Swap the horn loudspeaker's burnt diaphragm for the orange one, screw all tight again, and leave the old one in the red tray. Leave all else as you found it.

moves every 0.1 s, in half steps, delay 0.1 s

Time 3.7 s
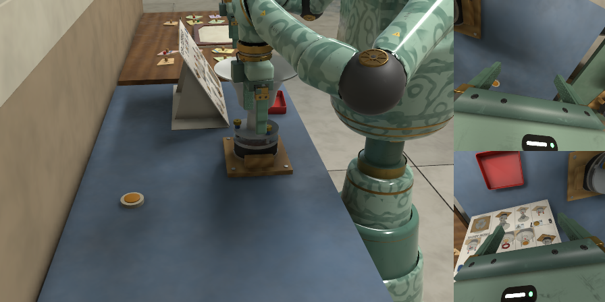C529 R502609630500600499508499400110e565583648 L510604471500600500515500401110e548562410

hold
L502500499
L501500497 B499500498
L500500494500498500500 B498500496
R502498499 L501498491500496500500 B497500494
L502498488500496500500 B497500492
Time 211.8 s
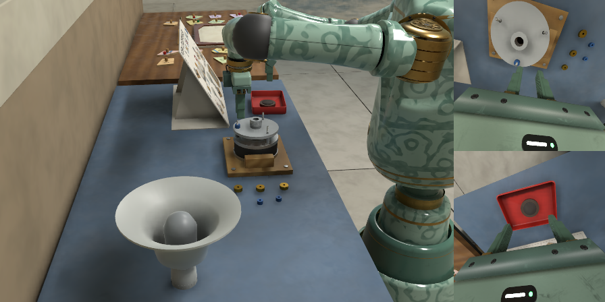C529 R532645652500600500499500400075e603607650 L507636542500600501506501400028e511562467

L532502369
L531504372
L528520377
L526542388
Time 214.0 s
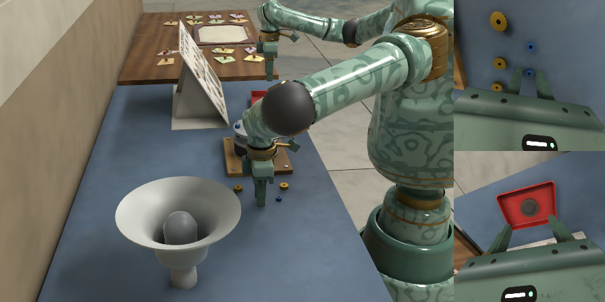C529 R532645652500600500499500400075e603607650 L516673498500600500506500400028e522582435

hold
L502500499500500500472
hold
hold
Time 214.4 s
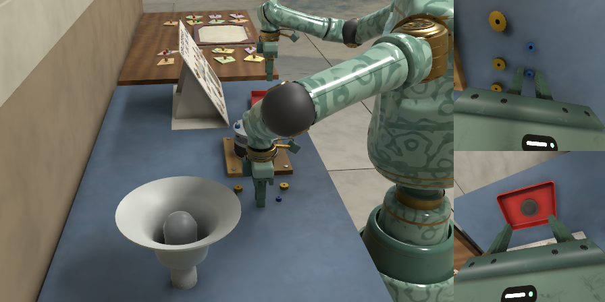C529 R532645652500600500499500400075e603607650 L517673498500600500506500400014e522582435

L500498500
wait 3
L500482500
L502462499
L502444499
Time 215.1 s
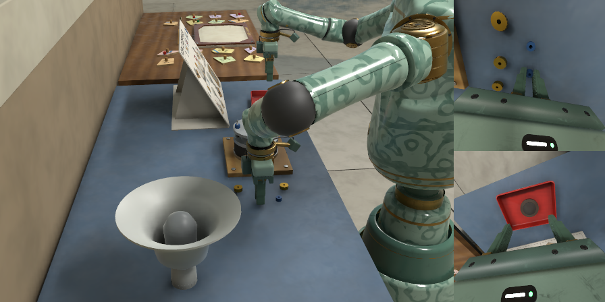C529 R532645652500600500499500400075e603607650 L516670498500600500506500400014e523580434

L503430501
L503406507500500500500
L504388516
L508384536e489436515
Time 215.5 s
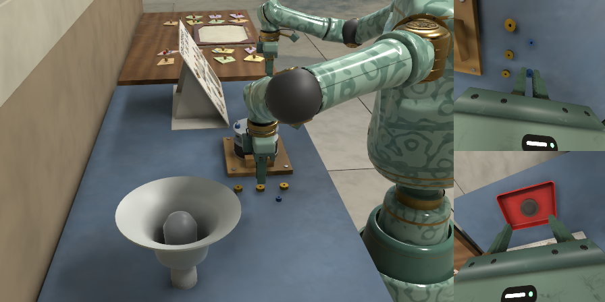C529 R532645652500600500499500400075e603607650 L517651499500600501506501400014e524572431

L511394556
L515426587
L518462611
L520486626
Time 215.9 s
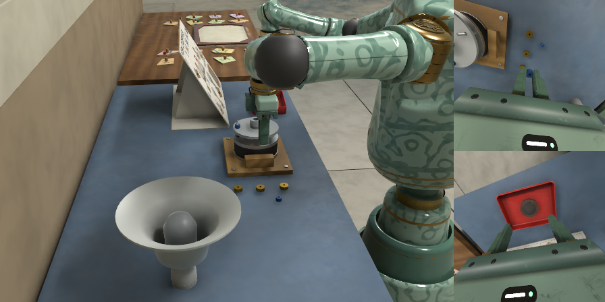C529 R532645652500600501499501400075e603607650 L519635516500600499506499400014e516561446

L521496627
L520506626
L521516617
L516528582
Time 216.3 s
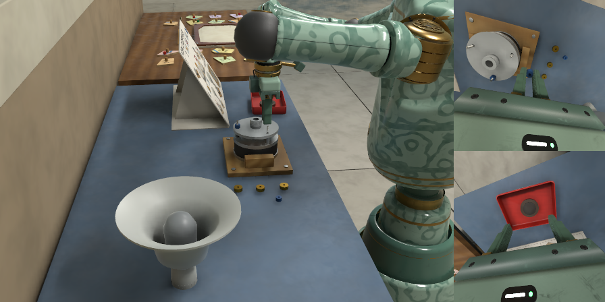C529 R532645652500600500499500400075e603607650 L523636541500600499506499400014e511560473

L507532545
L501522514
L501508504502500499500
hold
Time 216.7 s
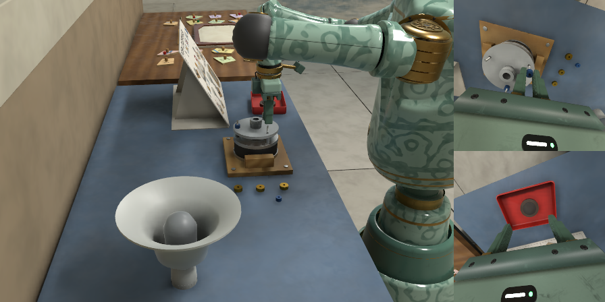C529 R532645652500600500499500400075e603607650 L524641547500600500506500400014e511563479

hold
hold
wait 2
L499506498
L499512498
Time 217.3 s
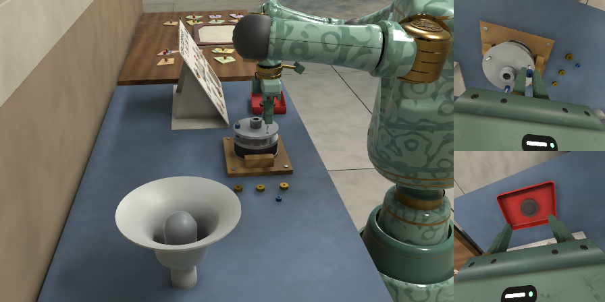C529 R532645652500600500499500400075e603607650 L524641547500600500506500400014e511563479

L499516498
L501516497
L502512499
hold
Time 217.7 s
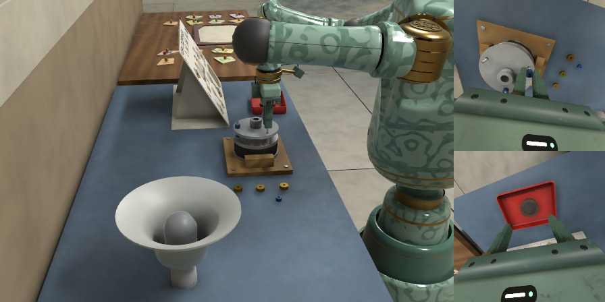C529 R532645652500600500499500400075e603607650 L524644547500600500506500400014e511566479

hold
hold
L501508497
L499516498
L500522500
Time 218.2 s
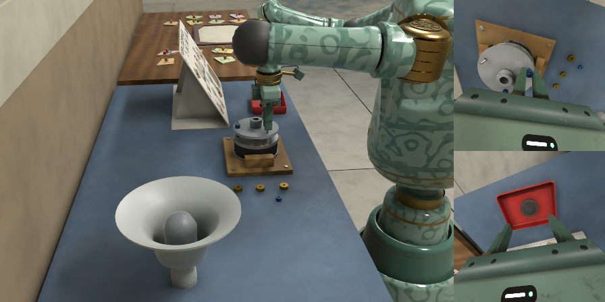C529 R532645652500600500499500400075e603607650 L524646547500600500506500400014e510567479

L500520500
L502514499
hold
hold
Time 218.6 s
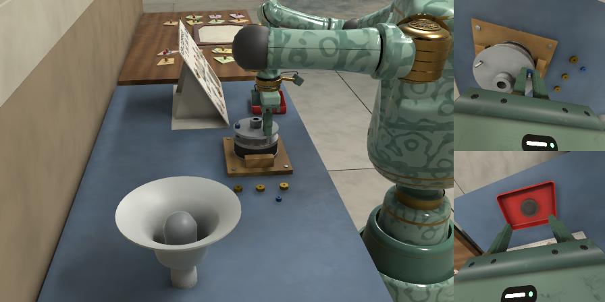C529 R532645652500600500499500400075e603607650 L524649547500600500506500400014e510569480

hold
L502500499500500500514
hold
hold
hold
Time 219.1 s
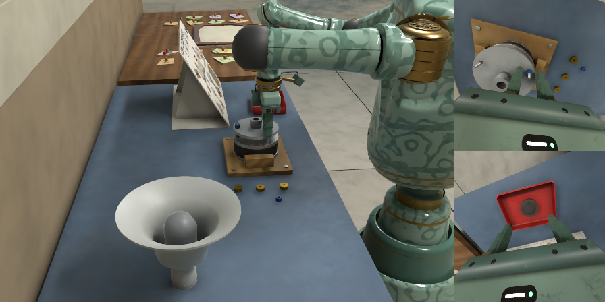C529 R532645652500600500499500400075e603607650 L524649547500600500506500400028e510569480

L500490500
L500474500
L500454500
L502440499
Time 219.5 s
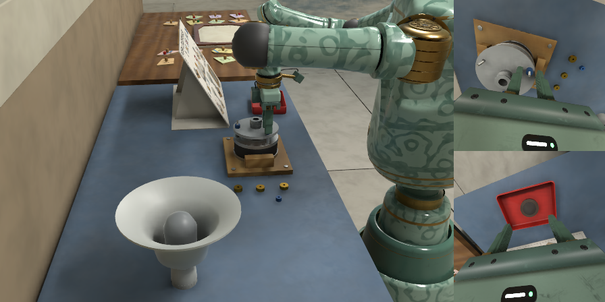C529 R532645652500600500499500400075e603607650 L524644547500600500506500400028e511565479

L504444466
L510462408
L514482367
L517494360
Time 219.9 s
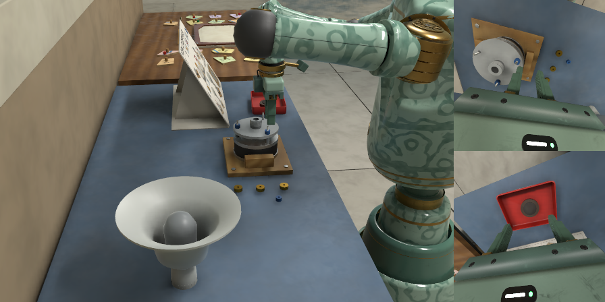C529 R532645652500600500499500400075e603607650 L526636531500600501506501400028e512559463

L515510371
L513530383
L512560400
L508592428
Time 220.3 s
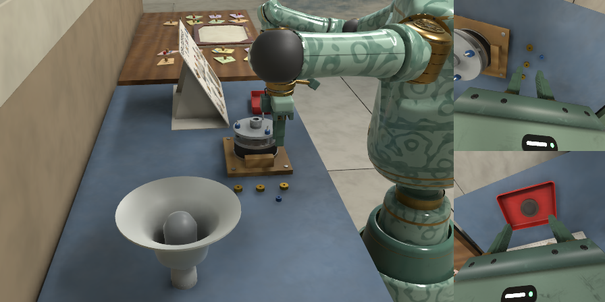C529 R532645652500600500499500400075e603607650 L528642507500600501506501400028e520564438

L504608457
L502606478
L502586488
L502558495
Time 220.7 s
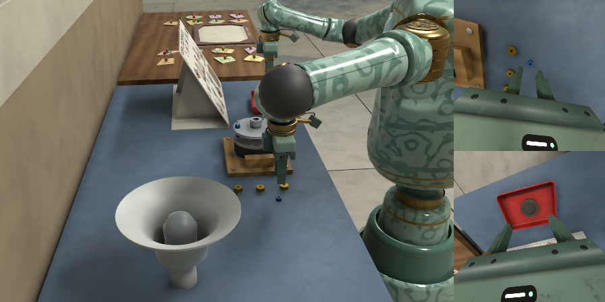C529 R532645652500600500499500400075e603607650 L529663501501600500506500400028e521577435

L500532500
L500512500
hold
hold
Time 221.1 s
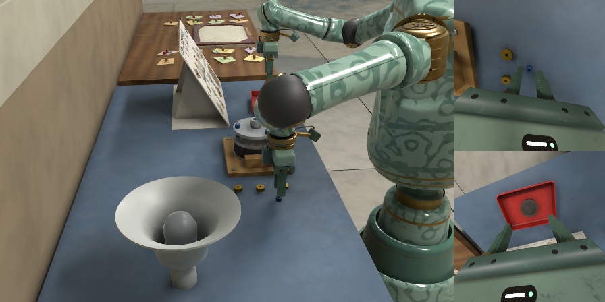C529 R532645652500600500499500400075e603607650 L529667501501600500506500400028e521579436

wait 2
L500512500
L497524499
L497530499
L500526500
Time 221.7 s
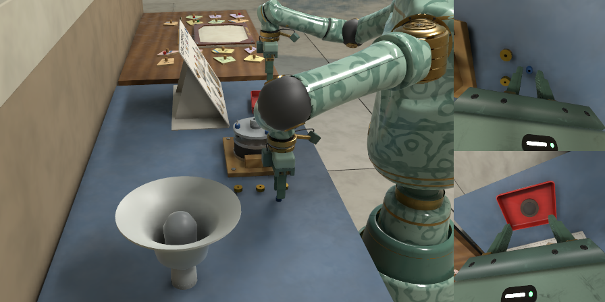C529 R532645652500600500499500400075e603607650 L528670501501600500506500400028e521581437

L502516499
hold
hold
L502500499500500500472
